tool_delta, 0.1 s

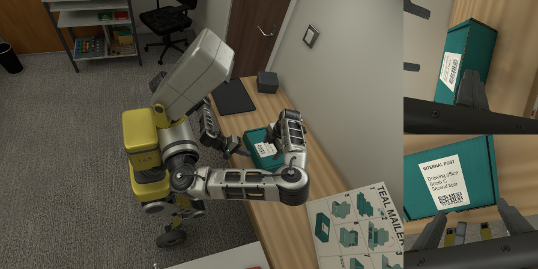R 353 778 502, 0 100 1, 29 0 -96, 80. L 270 852 519, 91 41 -9, -42 90 -13, 0. Base. Camera 919, 6 81 59, 100 -7 0

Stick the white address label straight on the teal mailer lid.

R505543479500500500506 L505489478500501500531 B500500500
